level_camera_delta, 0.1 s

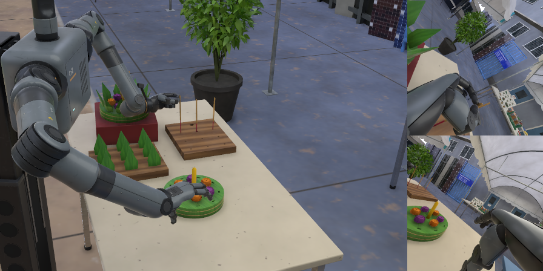R -20 866 1194, 31 87 39, 69 -49 54, 96, tips 17 -13 122, 29 106 123, 6 107 125, -18 107 121. L -72 846 1922, 100 -3 -5, -5 -23 -97, 0, tips 17 -36 108, 24 -51 109, 6 -44 67, -13 -40 59. Base. Camera 1038, 1 47 88, 100 -3 0

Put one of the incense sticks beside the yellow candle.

R500500500t500500500i500500500m500500500r500500500 L505478489500502500501t502494497i500506497m500500498r500499499 B500500500
